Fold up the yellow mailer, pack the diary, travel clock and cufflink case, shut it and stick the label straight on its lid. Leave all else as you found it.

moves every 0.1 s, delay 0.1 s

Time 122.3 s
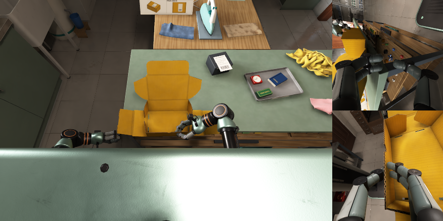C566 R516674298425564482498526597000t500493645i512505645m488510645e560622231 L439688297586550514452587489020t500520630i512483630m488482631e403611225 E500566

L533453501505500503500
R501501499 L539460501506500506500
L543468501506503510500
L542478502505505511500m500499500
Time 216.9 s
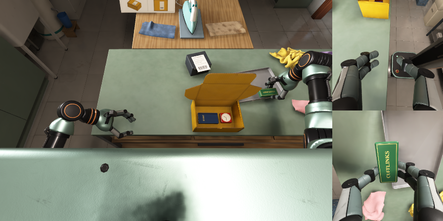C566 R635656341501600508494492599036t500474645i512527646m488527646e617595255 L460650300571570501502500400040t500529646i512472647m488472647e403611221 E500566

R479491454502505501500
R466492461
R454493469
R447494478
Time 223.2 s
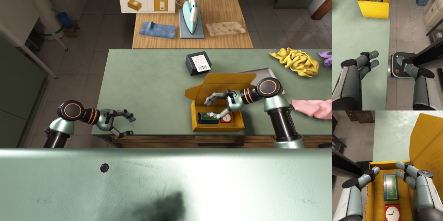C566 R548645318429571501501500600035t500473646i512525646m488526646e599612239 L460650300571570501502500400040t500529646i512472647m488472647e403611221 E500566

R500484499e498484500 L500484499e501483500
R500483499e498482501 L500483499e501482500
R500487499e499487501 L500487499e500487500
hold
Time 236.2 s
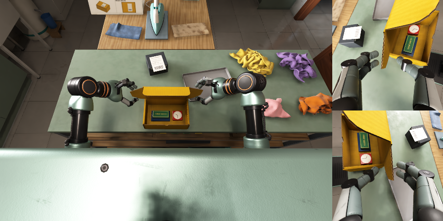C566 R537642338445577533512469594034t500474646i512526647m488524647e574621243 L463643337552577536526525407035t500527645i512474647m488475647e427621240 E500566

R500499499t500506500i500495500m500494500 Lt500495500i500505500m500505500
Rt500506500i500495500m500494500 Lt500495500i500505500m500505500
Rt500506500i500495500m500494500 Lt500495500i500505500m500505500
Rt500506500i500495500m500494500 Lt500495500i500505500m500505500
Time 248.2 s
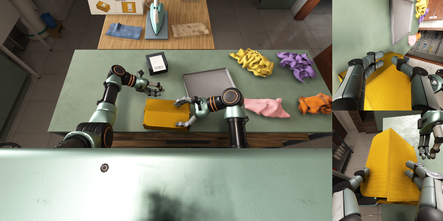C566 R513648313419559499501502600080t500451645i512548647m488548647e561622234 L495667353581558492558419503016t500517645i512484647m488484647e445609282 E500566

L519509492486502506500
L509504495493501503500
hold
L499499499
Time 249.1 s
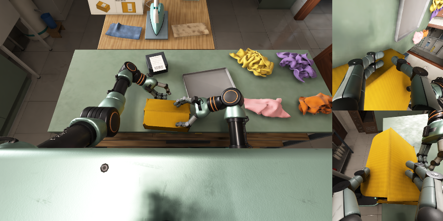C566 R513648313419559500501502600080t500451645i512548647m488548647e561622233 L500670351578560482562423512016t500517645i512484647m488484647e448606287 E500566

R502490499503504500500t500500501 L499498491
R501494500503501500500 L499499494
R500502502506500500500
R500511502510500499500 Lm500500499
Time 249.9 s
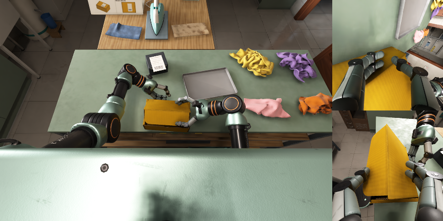C566 R514651316420558514506485599080t500451646i512548647m488548647e562622229 L500670349578560482562423512016t500517645i512484647m488484646e448608284 E500566

R501514510498500500500 L500499500m500500501
R501513509495500500500t500502500
R500508506496500500500
Rt500504500
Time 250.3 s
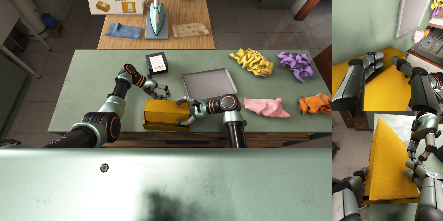C566 R515657320419558511506490599082t500449645i512548647m488548647e562622234 L500670349578560482562423512016t500517645i512484647m488484647e448608284 E500566

hold
hold
R500506500t500504501m500499500
R501512501502499499500t500504501
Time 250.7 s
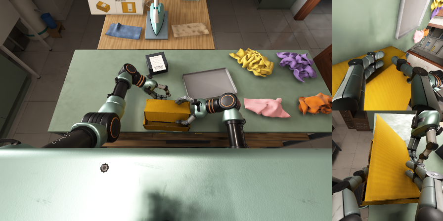C566 R515658320419558511506490599082t500449645i512548647m488549647e562622234 L500670349578560482562423512016t500517645i512484647m488484647e448608284 E500566

R501511498503498499500t500505501m500498500 Lm500501499
R500508495504499499500
R500507492505500500500m500496501
R500507491504500500500t500505500m500495501
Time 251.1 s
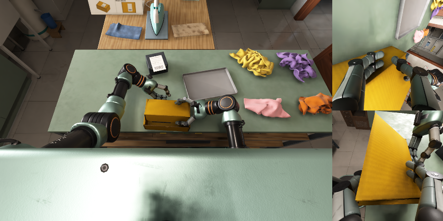C566 R515661320420558513504484599082t500450646i512548647m488552646e562622232 L500670349578560482562423512016t500517645i512484647m488484646e448608284 E500566

R500507491503500499500m500493501
R500507491502500499500t500503500i500498500m500494501
R500505493t500506500i500495500m500489501
Rt500511500i500491500m500483501
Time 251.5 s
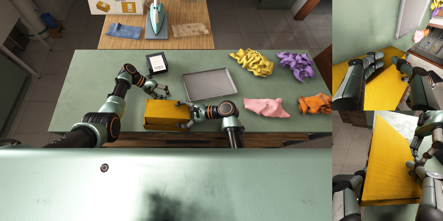C566 R515663317420557517504477597084t500451646i512547647m488558646e562622228 L500670349578560482562423512016t500517645i512484647m488484646e448608284 E500566

Rt500514499i500489500m500479501 Lm500499500
Ri500492500m500480501
Rt500506499i500497499m500483501
Rt500501500i500502500m500487501
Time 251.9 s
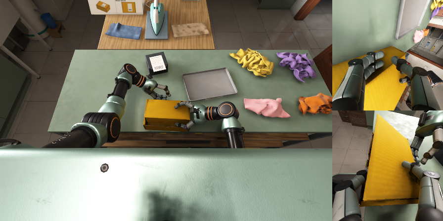C566 R515663317420557517504477597072t500458645i512538647m488557646e562622228 L500670349578560482562423512016t500517645i512484647m488484646e448608284 E500566

Rt500498500i500505500m500489501
R500502495496500500500t500497500i500507500m500491501
R500502493494500500500t500497500m500492501
R500502493494500500500t500498500i500504500
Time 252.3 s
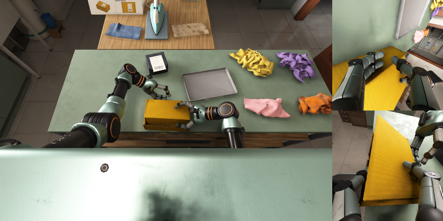C566 R515663317420557517504478597079t500454646i512542647m488558645e562622228 L500670349578560482562423512016t500517645i512484647m488484646e448608284 E500566

R500503494494500500500 Lm500500501
R500503495494501500500t500502500
Rt500506500i500498500m500484502
R501504495497500500500t500505500m500485502 Lm500501500
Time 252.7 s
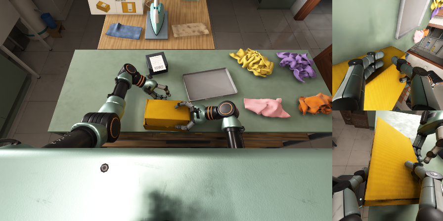C566 R515663316420558514505483598086t500450645i512545647m488562645e562622228 L500670349578560482562423512016t500517645i512484647m488483647e448608284 E500566

Rm500483502
hold
R500503496
hold
R501502497493500500500t500502500m500491502
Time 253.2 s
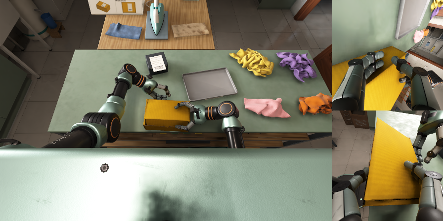C566 R515663316420558514504483598084t500451645i512544647m488562645e562622228 L500670349578560482562423512016t500517645i512484647m488484647e448608284 E500566

R501502499488500500500t500501500m500500501
R501502501485500500500t500498500i500502500m500502500
R501502501486500500500t500497500i500503500m500503500 Lm500500499
R501504500488500500500t500499500i500502500m500501500
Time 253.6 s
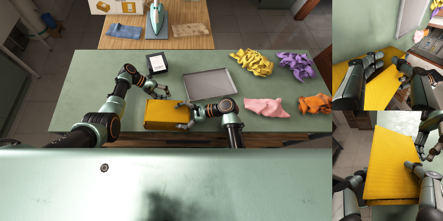C566 R515663317419559507504494600086t500450645i512544647m488562645e562622233 L500670349578560482562423512016t500517645i512484647m488484647e448608285 E500566

R501505499490500500500t500499500i500502500m500501500
R501505499492501500500t500497500i500504500m500503500
Rm500504500
Rt500498500m500505500
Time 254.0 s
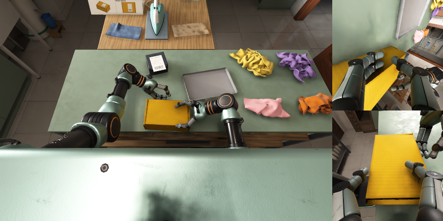C566 R515663317419559501504505600092t500447645i512547647m488564645e562622237 L500670349578560482562423512016t500517645i512484647m488484646e448608284 E500566

Rm500506500
hold
Rm500506499
Lm500499501
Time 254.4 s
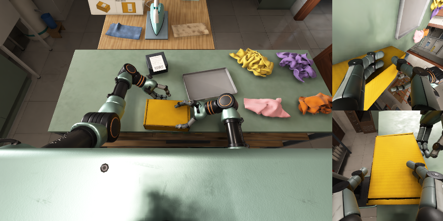C566 R515663317419558501504505600094t500446645i512549647m488565645e562622237 L500670349578560482562423512016t500517645i512484647m488484646e448608285 E500566

R500498499m500507498 L499494501
R500487499 L497483505
R505477503497500504500t500507500i500492500m500488502 L494482507505501499500t500504500i500496500m500496500
R515474509496501511500t500510500i500488500m500482502 L491490507515504496500m500497500
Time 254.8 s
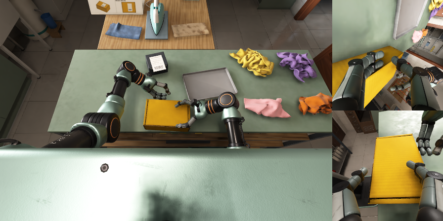C566 R516658317418557499504508600094t500447645i512548647m488568644e564622237 L498665351578560484562422510017t500518645i512484647m488483647e448608283 E500566

R520477513496501515500i500488500m500482502 L488498506524506495500
R518482512496501514500i500488500m500486501 L486500507531507495500
R512488507497501509500i500488500m500487500 L484501508534507495500
R504494502t500502500i500488500m500487500 L483500509535507497500
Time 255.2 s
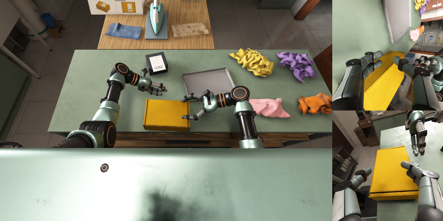C566 R523650322409541498504514599068t500455645i512533647m488548647e575620243 L492665355582558501555423469023t500521645i512480647m488480647e443613276 E500566

Rt500505500i500488500m500488500 L482500508536507499500
Rt500508500i500488500m500488500 L483501508535506500500
Rt500512500i500489500m500488500 L484501508535506502500
Rt500512500i500494500m500488500 L484501509536505505500
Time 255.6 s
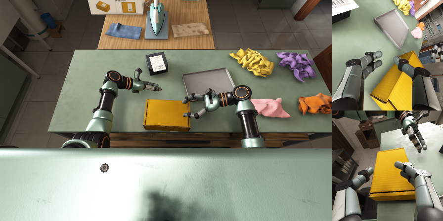C566 R523650322409541498504514599047t500463646i512520647m488533647e576620244 L486665360583552522550451428024t500521645i512480647m488480647e438616269 E500566

Rt500512500i500496500m500488500 L484501509535504506500
Rt500512500m500488500 L485501508534504507500
Rt500512500m500490500 L484501509535504509500
Rt500505500m500495500 L484501509535503511500
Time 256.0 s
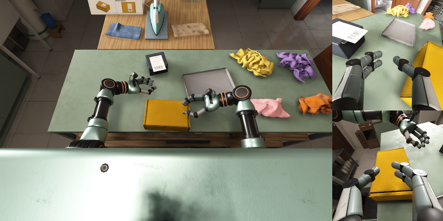C566 R523650322409541498504514599024t500477646i512516647m488520647e576620244 L478666365579543543547501412024t500521645i512480647m488480647e434618263 E500566

Rt500505500m500496500 L485501508533501513500
Rt500502499i500498499m500498499 L485501509533500515500
Rt500506498i500495498m500495499 L485501509533500516500
Rt500502499i500499499m500499499 L485501509532499517500
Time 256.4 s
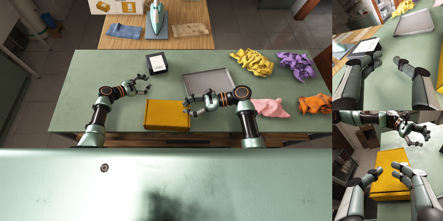C566 R523650322409541498504514599017t500482645i512515646m488516646e576620244 L472666369573535559542546422024t500521645i512480647m488480647e433619259 E500566

Rt500504499i500497499m500497499 L485502508531498518500
Rt500506498i500496499m500495499 L485501509529497519500
Rm500496499 L486500508526497519500
Rt500497501i500504501m500503501 L489500507523497518500
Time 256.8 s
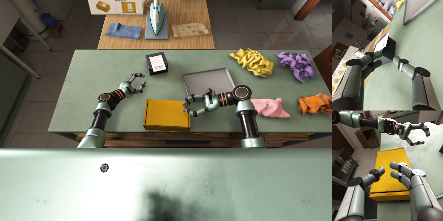C566 R523650322409541498504514599006t500488643i512511645m488512645e576620244 L465667374562522576522587457024t500521645i512480647m488480647e433620258 E500566

Rt500495503 L491500506519496516500
L493500505515496512500
Rm500502501 L495500502510498508500
L497499500504499504500
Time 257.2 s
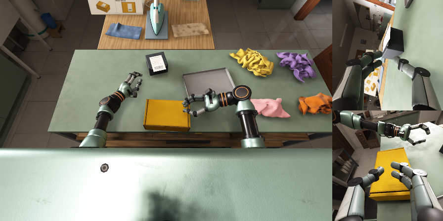C566 R523650322409541498504514599015t500483646i512516646m488516646e576620244 L461667377555514583507598479024t500521645i512480647m488480647e433619259 E500566

hold
hold
hold
B501496500
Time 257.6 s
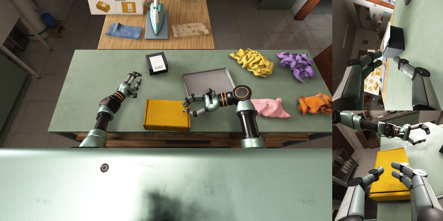C566 R523650322409541498504514599016t500483646i512516646m488516647e576620244 L461667377554514583506598480024t500521645i512480647m488480647e433619259 E500566

B503485500
B506470500
L505499500 B508459500
B509456500
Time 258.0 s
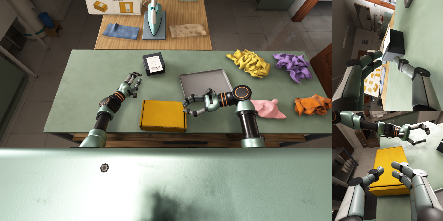C566 R524650323409541498504514599016t500483646i512516646m488516647e578620244 L462668377554514583506598480024t500521645i512480647m488480647e436619260 E500566

B508461500
B504477500
hold
hold
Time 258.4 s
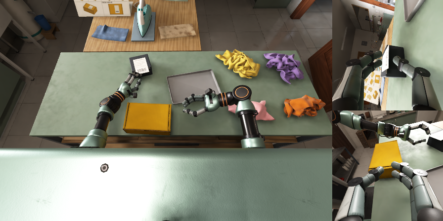C566 R521650322408540498504514599016t500483646i512516646m488516647e571620243 L459667376554515583505598479024t500521645i512480647m488480647e429619258 E500566

hold
hold
hold
hold
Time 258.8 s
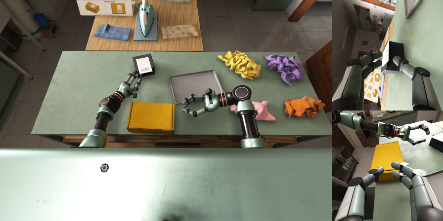C566 R523650322409541498504514599016t500483646i512516646m488516647e577620244 L461668377554514583506598480024t500521645i512480647m488480647e434619259 E500566

hold
hold
hold
hold
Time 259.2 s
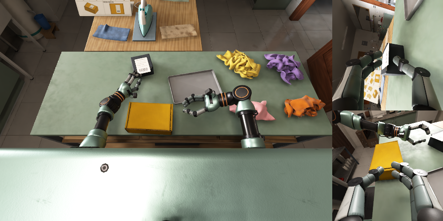C566 R523650322409541498504514599016t500483646i512516646m488516647e576620244 L461667377554514583506598480024t500521645i512480647m488480647e434619259 E500566

L507503514
L515507529
L512505529
L502502518
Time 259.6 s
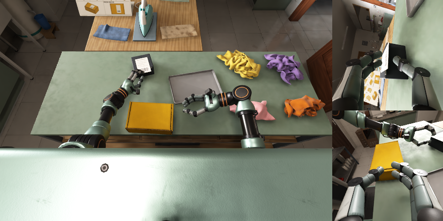C566 R523650322409541498504514599016t500483646i512516646m488516647e575620244 L464670386554514583506598480024t500521645i512480647m488480647e436615272 E500566

L497499507
L497498500
hold
Lt500498500i500503500m500503500
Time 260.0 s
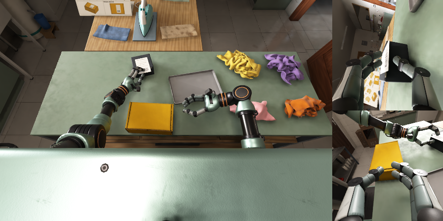C566 R523650322409541498504514599016t500483646i512516646m488516647e576620244 L464670388554514583506598480024t500521645i512480647m488480647e436613276 E500566

Lt500495500i500506500m500506500
hold
Lt500495500i500506500m500506500
Lt500495500i500506499m500506499
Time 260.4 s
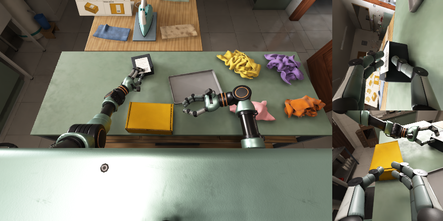C566 R523650322409541498504514599016t500483646i512516646m488516647e576620244 L464670388554514583506598480013t500516645i512486647m488486647e436613276 E500566

Lt500495500i500506499m500506499
Lt500495500i500505500m500506500
Lt500495500i500504500m500505500
Lt500495500i500504500m500502500
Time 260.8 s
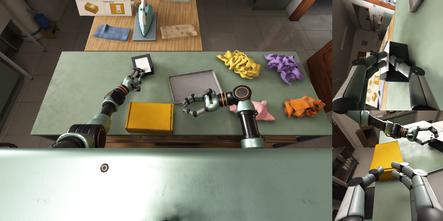C566 R523650322409541498504514599016t500483646i512516646m488516647e576620244 L464670388554514583506598480002t500510645i512492647m488491647e436613276 E500566

Lt500495500i500504500m500499499
Lt500499500i500501500m500503499
Lt500497498i500502499m500507498
Lt500494496i500505497m500510497
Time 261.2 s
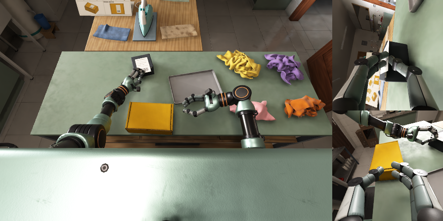C566 R523650322409541498504514599016t500483646i512516646m488516647e576620244 L464670388554514583506598480000t500508646i512494647m488491647e436613276 E500566

Lt500493496
Lt500492497i500505498m500509497
L500496499
L500492499
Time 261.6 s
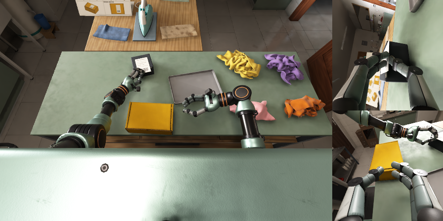C566 R523650322409541498504514599016t500483646i512516646m488516647e576620244 L464669388554514583505598480000t500507645i512495646m488493647e436613275 E500566

L499486500
L499481501t500493496m500507497
L498476504i500506497
L498472507
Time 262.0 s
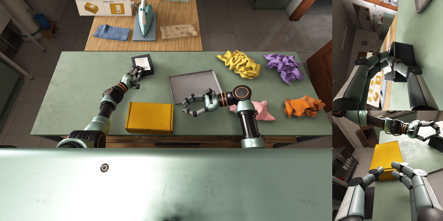C566 R523650322409541498504514599016t500483646i512516646m488516647e576620244 L463662389554514583505598479000t500507645i512495646m488496646e435616270 E500566

L498471508
L497470508501500500500
L498471505
L499471501
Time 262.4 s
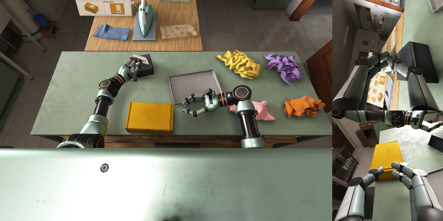C566 R523650322409541498504514599016t500483646i512516646m488516647e576620244 L463650393554514583505598480000t500507644i512496645m488496646e434616268 E500566

L500480499
L500491498m500504498
hold
hold
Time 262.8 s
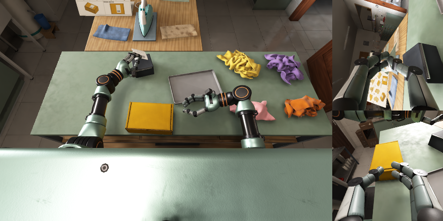C566 R523650322409541498504514599016t500483646i512516646m488516647e576620244 L463645393554514583505598480000t500507644i512496645m488495646e434617267 E500566

R492502498500500502500 L502500488500501498500
R482505497500501503500 L504501475499501496500
R473507496501501504500 L506502462498501495500
R469508495501501506500 L507502454498501494500
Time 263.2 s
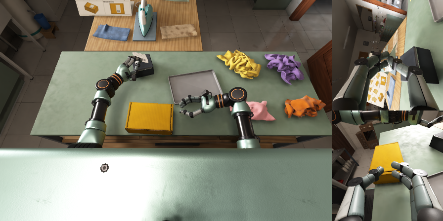C566 R516652321407537499504514599016t500483646i512516646m488516647e569622243 L464646383555513582510597478000t500507644i512496645m488495646e434620257 E500566

R470508495501501506500 L508502449498501493500
R472508496500501505500 L510503446497502493500
R478506497500501504500 L510503446497502493500
R484504498500501503500 L510504445497502493500
